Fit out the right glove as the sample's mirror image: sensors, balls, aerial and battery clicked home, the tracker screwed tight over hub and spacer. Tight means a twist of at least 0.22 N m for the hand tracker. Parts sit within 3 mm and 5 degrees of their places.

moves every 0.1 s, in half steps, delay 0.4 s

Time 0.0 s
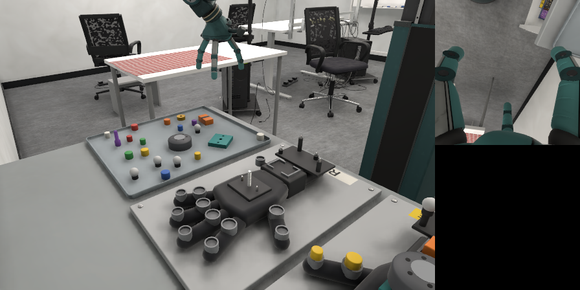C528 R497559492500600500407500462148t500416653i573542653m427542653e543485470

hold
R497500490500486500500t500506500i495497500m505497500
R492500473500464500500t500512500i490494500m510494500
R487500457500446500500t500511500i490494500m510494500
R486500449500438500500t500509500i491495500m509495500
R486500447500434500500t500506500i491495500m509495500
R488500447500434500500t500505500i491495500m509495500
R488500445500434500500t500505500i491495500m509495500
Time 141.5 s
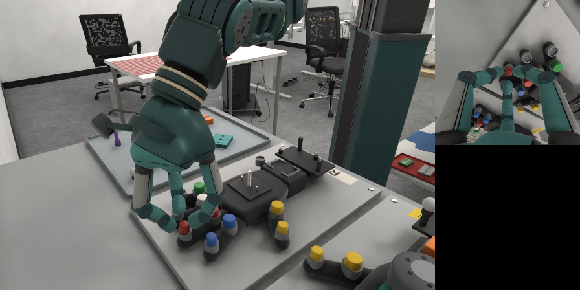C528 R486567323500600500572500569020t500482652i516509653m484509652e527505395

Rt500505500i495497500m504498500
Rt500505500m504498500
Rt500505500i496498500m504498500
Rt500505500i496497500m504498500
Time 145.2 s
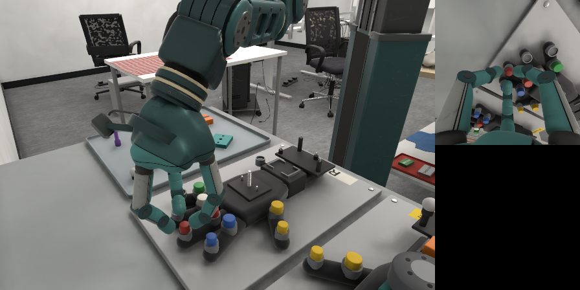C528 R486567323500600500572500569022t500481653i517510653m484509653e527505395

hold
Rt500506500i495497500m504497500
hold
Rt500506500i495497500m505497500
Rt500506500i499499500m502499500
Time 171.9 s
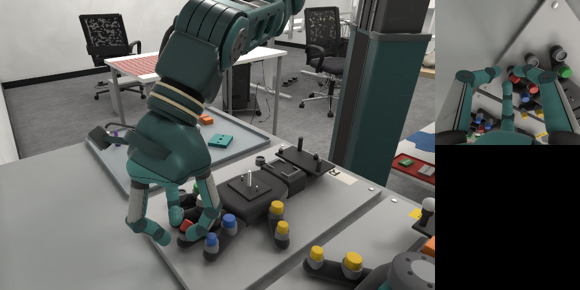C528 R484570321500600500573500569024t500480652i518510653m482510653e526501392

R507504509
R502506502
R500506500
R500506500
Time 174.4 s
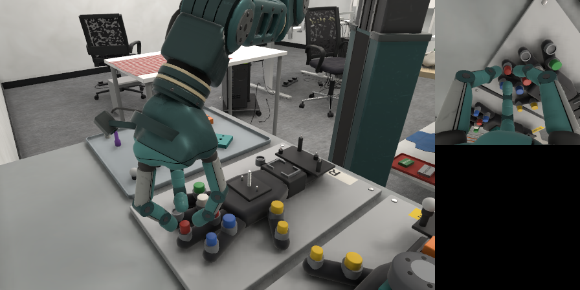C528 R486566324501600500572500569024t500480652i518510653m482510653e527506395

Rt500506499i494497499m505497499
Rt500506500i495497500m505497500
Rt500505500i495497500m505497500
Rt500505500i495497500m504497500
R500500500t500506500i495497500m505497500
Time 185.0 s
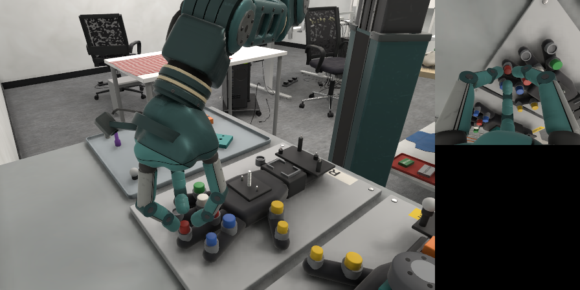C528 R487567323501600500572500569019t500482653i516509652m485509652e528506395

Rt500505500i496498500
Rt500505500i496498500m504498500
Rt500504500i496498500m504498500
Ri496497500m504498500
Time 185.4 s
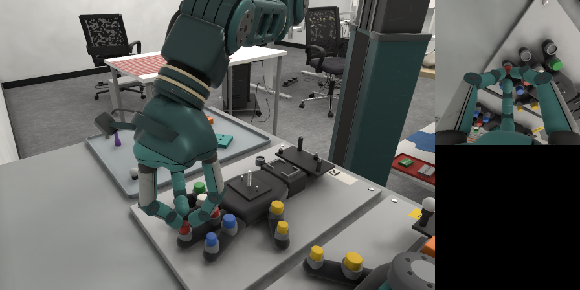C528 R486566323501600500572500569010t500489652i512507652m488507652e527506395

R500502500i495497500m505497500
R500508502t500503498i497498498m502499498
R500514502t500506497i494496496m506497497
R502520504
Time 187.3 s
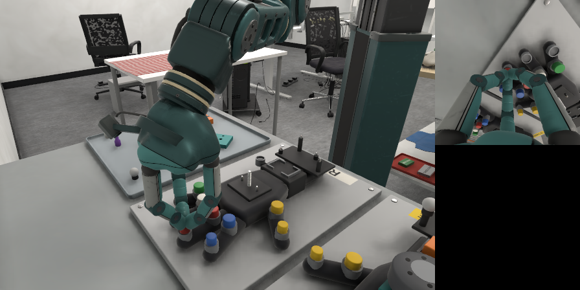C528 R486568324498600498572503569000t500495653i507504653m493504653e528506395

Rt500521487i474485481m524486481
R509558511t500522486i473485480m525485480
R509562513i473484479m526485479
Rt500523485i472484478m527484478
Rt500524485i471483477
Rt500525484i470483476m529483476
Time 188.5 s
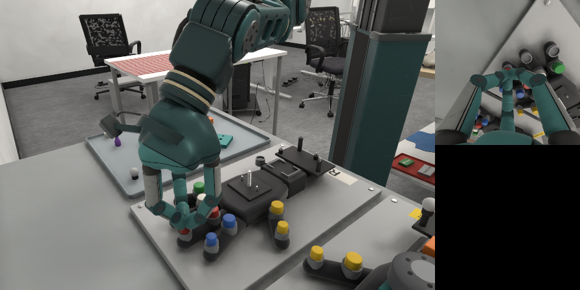C528 R486568324497600497572504569000t500495653i507504653m493504653e528506396

R500490500t500530478i465480467m534480468
Ri464479466m535480467
Rt500531477i463479465m535480466
Rt500532476i463479463m536479464
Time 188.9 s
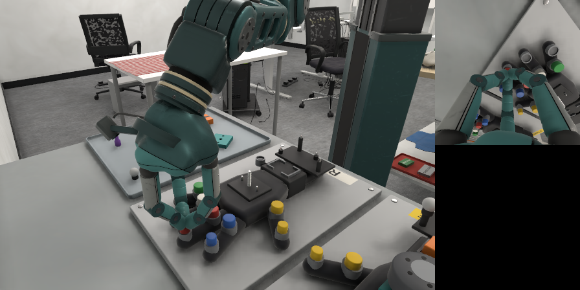C528 R486568324500600500573500569000t500495653i507504653m493504653e528506395

Ri463479464m536479465
Rt500522484i472484475m527484476
Rt500503495i492495492m508495492
Rt500488499i507504499m493504499
Rt500487500i510506500m490506500
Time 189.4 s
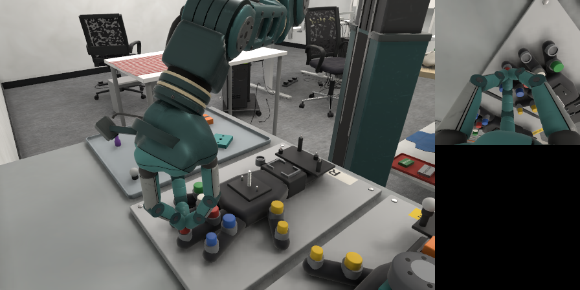C528 R486568324500600501572500569000t500495653i507504653m493504653e528506395

Ri509505502m491505502
hold
hold
R500504502
R502514502
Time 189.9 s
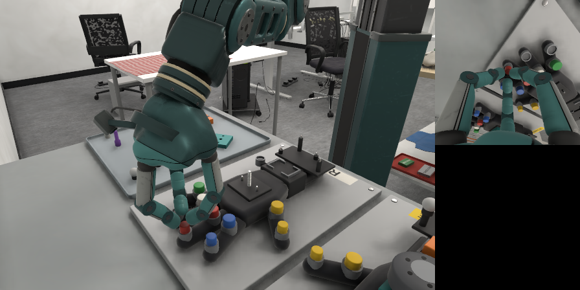C528 R486566323500600500572501569010t500486651i511506651m489506651e527506395

R502526500
R500520500
hold
R500500500
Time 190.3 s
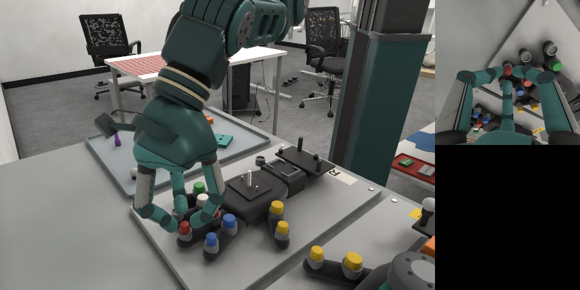C528 R486567323500600500572500569020t500481652i516509653m484509652e527506395

hold
Rt500502501i497498500m502499500
R500500500t500504501i495497500m504498500
Rt500505500
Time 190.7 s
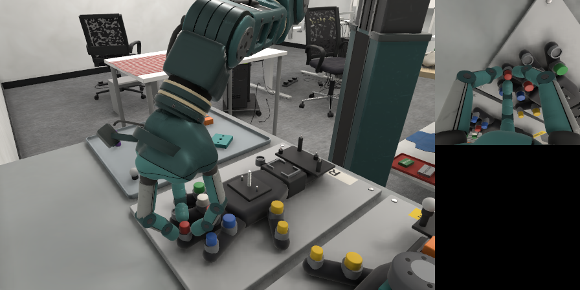C528 R486570323500600500572500569020t500481652i516509653m484509652e527505395

Rt500506500i495497500m504497500
Rt500506500i499499500m504497500
Rt500501500m505497500
Rt500508495i488493493m510494494
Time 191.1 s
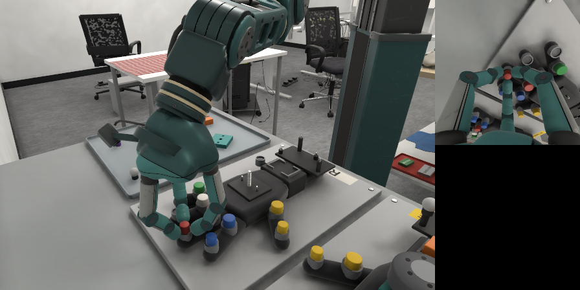C528 R486570324500600500572500569015t500484653i513508653m486508653e527505395

Rt500514491i480488487m517490488
Rt500516491i478487486m518490487
R500496500t500515492i479488487
R500494500
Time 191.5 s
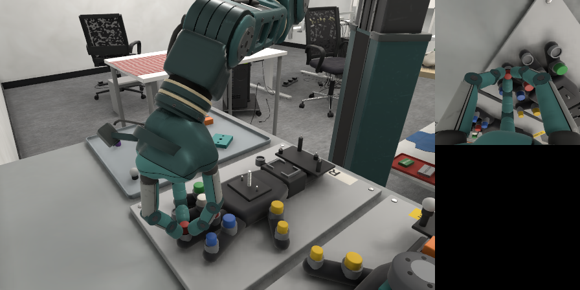C528 R486570323500600500572500569011t500487654i513507654m489506654e527505395

Rt500515492i479488486m519490487
Rt500517490i476486483m521488485
Rt500519489i474485481m523487483
Rt500520488i473484480m524486482
Rt500515492i479488486m519489487
Rt500505497i492496496m507496496
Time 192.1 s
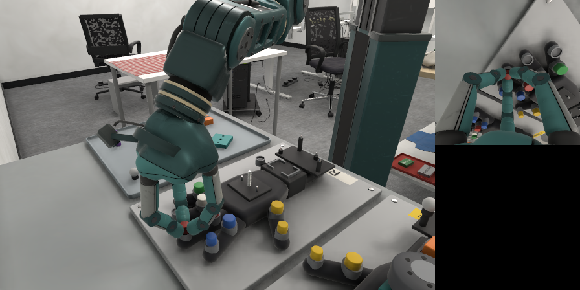C528 R486570323500600500572500569008t500488652i511506653m490506652e527505395

Rt500499500i501500500m499500500
Rt500499500i501501500m499501500
Rt500498500i501501500m499501500
Ri501501499m499501499
Rt500494500i504503499m495503500
Ri505503499m495503500
Rt500496500i503502500
Rt500498500
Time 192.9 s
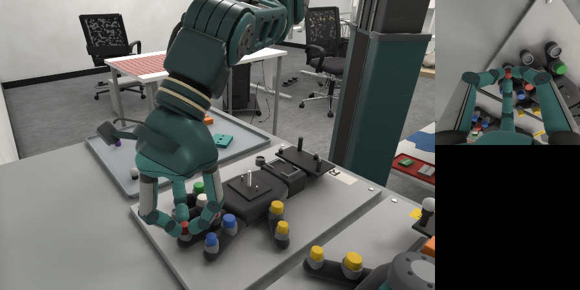C528 R486570323500600500572500569013t500486652i514508654m488507653e527505395

R500496504
R495476514500504500500
R488456531500510500500
R475460560500518500500
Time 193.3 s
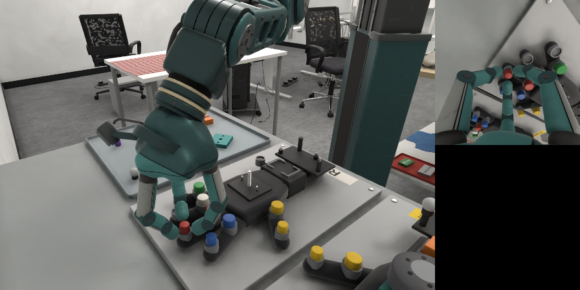C528 R486570323500600500572500569023t500481652i518510653m483510652e527505395

R465478586500524500500
R458492599500528500500
R458498601500530498500
R458502599502532498500
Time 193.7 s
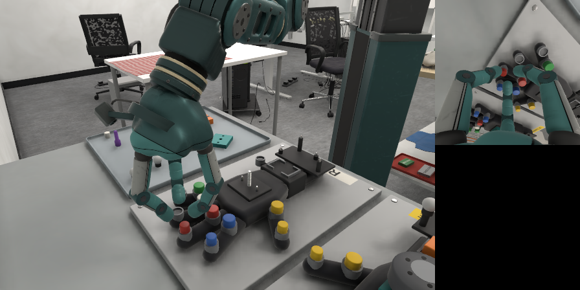C528 R484564328500600500576500565024t500480652i518510653m483510652e528508398

R458504597502532500500
R458504597502534500500
R460506597502534500500
R460508597502534500500
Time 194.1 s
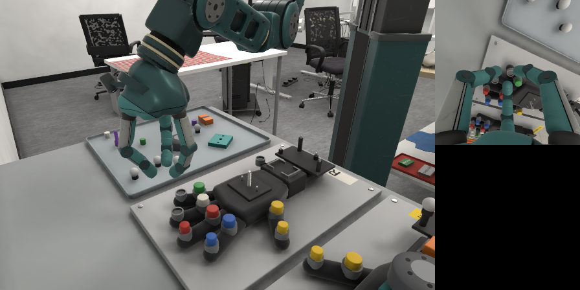C528 R476562349500600499588500547024t500480652i518510653m483510652e527518410

R458510599502534500500
R458510599500532500500
R460512597500530500500
R460516595502530500500
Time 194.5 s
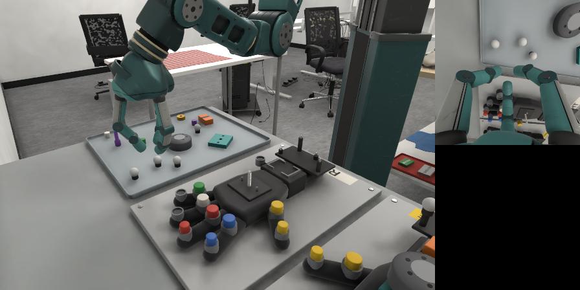C528 R467563370500600499597500524024t500480652i518510653m483510652e526524420

R461518591502526500500
R468518574502520500500
R478516552500514500500
R490510527
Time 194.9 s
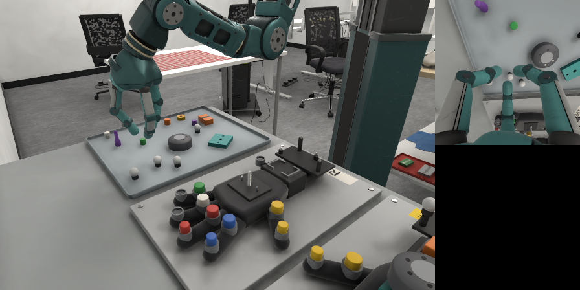C528 R459565389500600499600500503024t500480652i518510653m483510652e525527430

R497504508
R500500500
R500500500502500500500
hold
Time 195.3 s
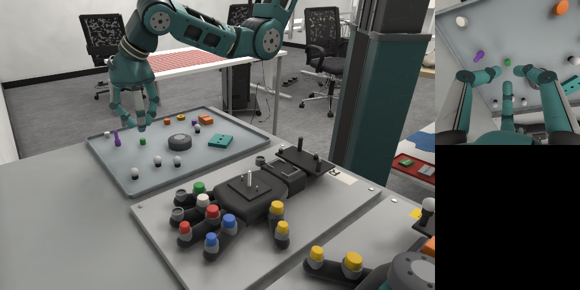C528 R452569406500600499599500486024t500480652i518510653m483510652e524529436

hold
R500514500500506500500
R498530498500512500500
R500538500
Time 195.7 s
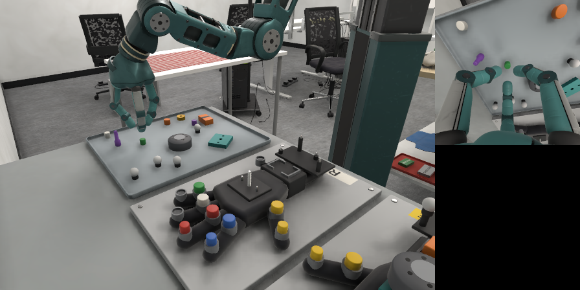C528 R452569406500600500599500486024t500480652i518510653m483510652e524529436

R500538500
R500530500
R500518500
R500508500
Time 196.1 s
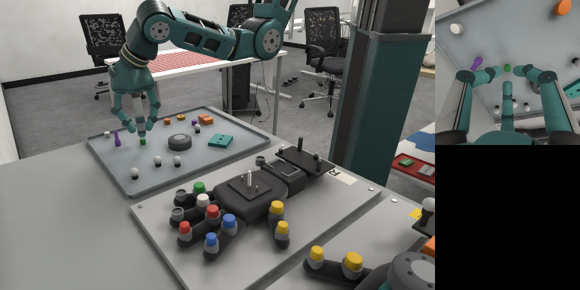C528 R451572406500600500598500482024t500480652i518510653m483510652e524529436

hold
hold
Rt500502500i497498500m502499500
Rt500505500i495497500m504498500
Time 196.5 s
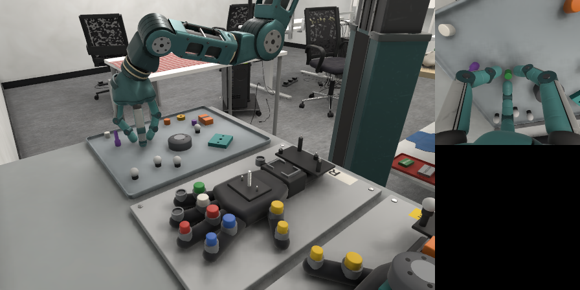C528 R451579406500600500598500481024t500480652i518510653m483510652e525529436

Rm504498500
Rt500505500i495497500m504497500
Rt500505500i495497500m505497500
Rt500505500i495497500
Rt500503499i495497498m504498498
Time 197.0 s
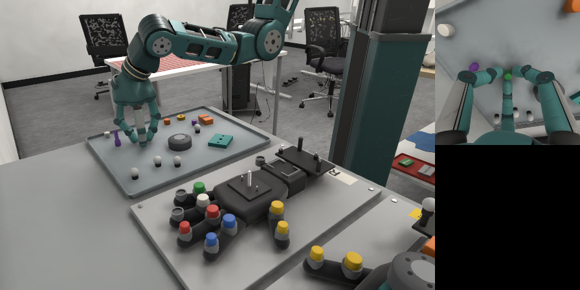C528 R451579406500600500598500481018t500483652i515508653m485509653e525529436

Rt500509495i486492491m513492492
Rt500516490i478487484m521488485
Rt500518489i476486482m524486483
R502496498
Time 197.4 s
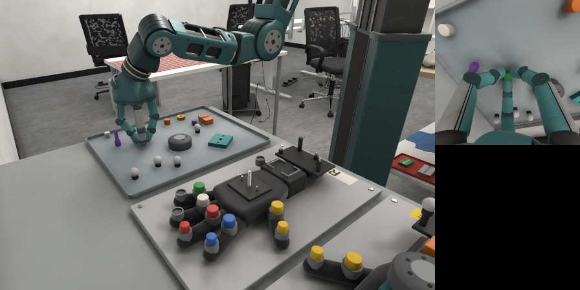C528 R451579406500600500598500481011t500487653i512507654m488507653e525529436

R507470487i477487483
R516446471
R529444442500498500500
R540454419500496500500
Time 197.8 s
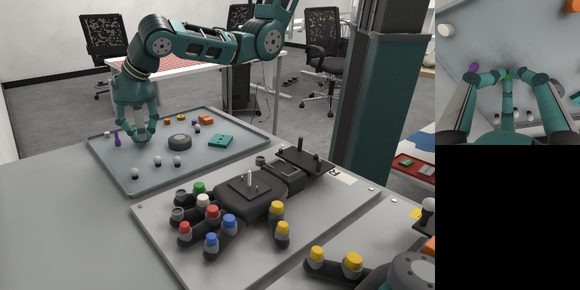C528 R451579406500600500598500481007t500488652i510506652m489506652e525529436

R546464405
R550472404500498500500
R550474404500496500500
R550478404500496498500
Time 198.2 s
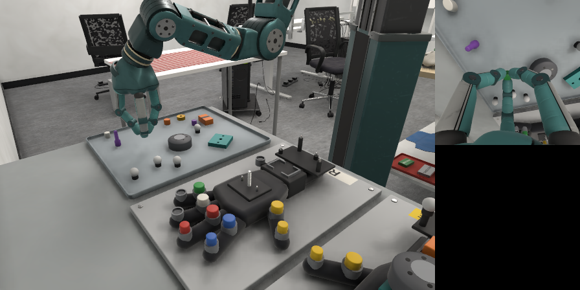C528 R456569397500600500598500482007t500488652i510506652m489506652e525528433

R550482402500496498500
R550484402500496500500
R550488404
R548494405498496500500
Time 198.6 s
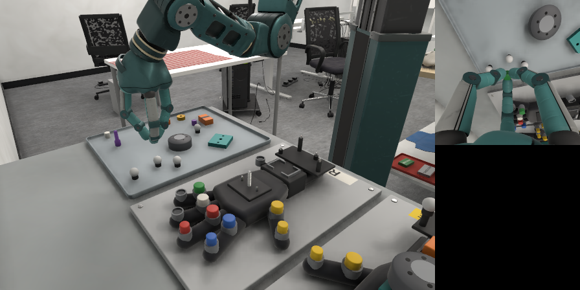C528 R467563376499600500599501485007t500488652i510506652m489506652e526525423

R538504423
R528510446
R514508471
hold
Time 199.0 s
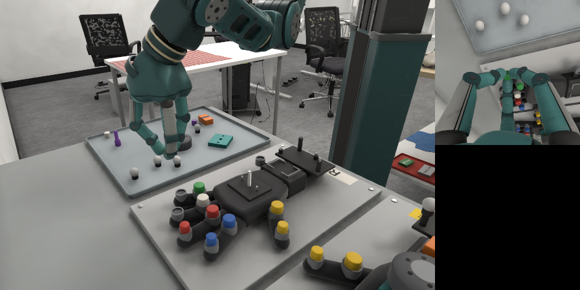C528 R478560355500600501599500487007t500488652i510506652m489506652e528518409

hold
hold
hold
hold
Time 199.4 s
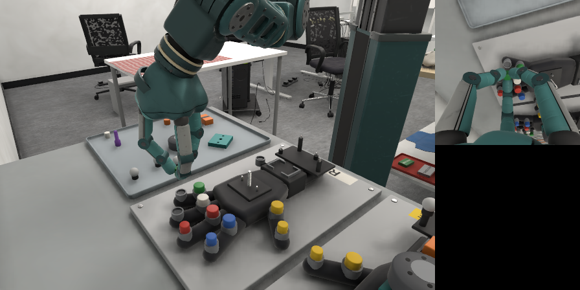C528 R483562345500600500599500488007t500488652i510506652m489506652e529513401

R500516502
R498534504
R498538504
R500530502
R500522500
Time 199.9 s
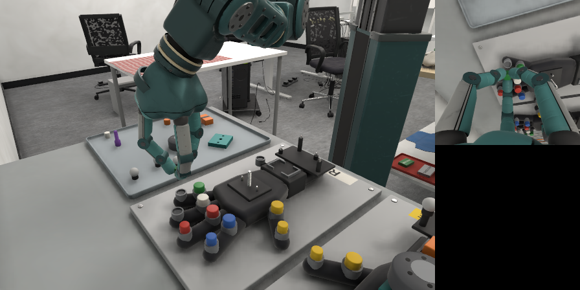C528 R483561345500600500599500488007t500488652i510506652m489506652e529513401

R500514500
R500510500500500500500
R500508500
R500506500
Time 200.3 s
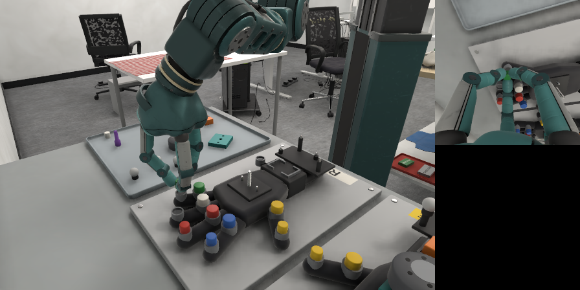C528 R482568345500600500599500488007t500488652i510506652m489506652e529514402

hold
hold
Rt500508496i488493493m512493493
Rt500499500i499500500m501500500
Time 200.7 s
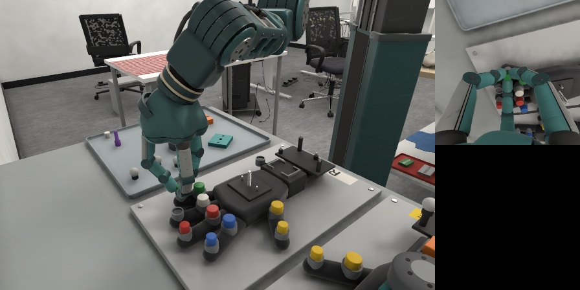C528 R482571345500600500599500488007t500488652i510506652m489506652e529514402

Ri501500500m499500500
Rt500499500i501501500m499501500
Rt500498500i501501500m498501500
Rt500498500i502501500
Rt500497499i503501499m497502499
Rt500499500m498501500
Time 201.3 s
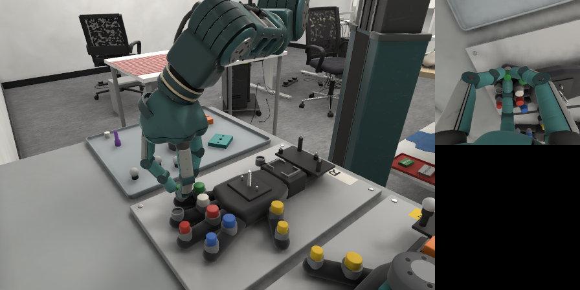C528 R482571345500600500599500488011t500486652i511507653m487507653e529514402

Ri502501500
Rt500499500i502501500
R500490500t500499500
R500472500t500498501
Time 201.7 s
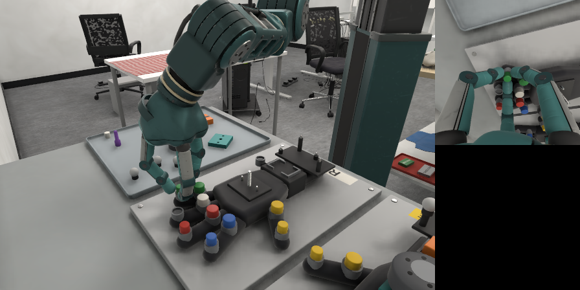C528 R482571345500600500599500488016t500484651i513508652m485509652e529514402

R500468502
R500482502
hold
R500500500
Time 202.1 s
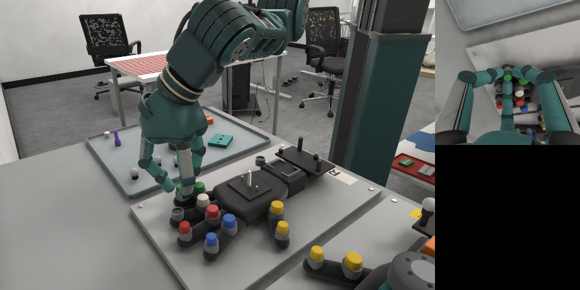C528 R482570345500600500599500488019t500483652i515509652m484509653e530514402

hold
Rt500506500i497498501m505497500
hold
Rt500506500i496498500m505497500
Rt500506500i495497500m505497500
Rt500506500i495497500m505497500
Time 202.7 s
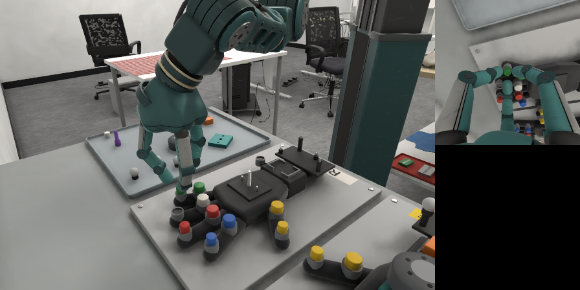C528 R482566345500600500599500488020t500482653i516509652m484509653e529514402

Rt500506500i495497500m505497500
Rt500505499i495497499m505497499
Rt500502499i497499499m503498499
R500502498t500506497i494496497m507496496
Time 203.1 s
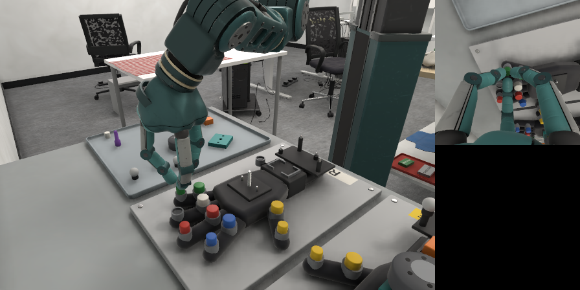C528 R482566345500600500599500488008t500489653i512507653m490506653e529514402

R500504498
R502510498
R502516500
R504522504
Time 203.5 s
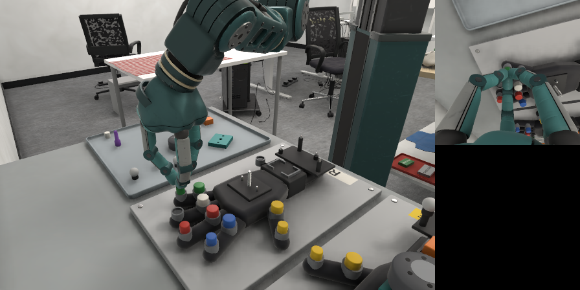C528 R482567345500600500599500488000t500493653i508505653m493504654e529514402

R506530506t500521487i476486481m525486481
R505538508t500534473i461477459m540477458
R507544509t500541462i455474441m546474440
R507546511
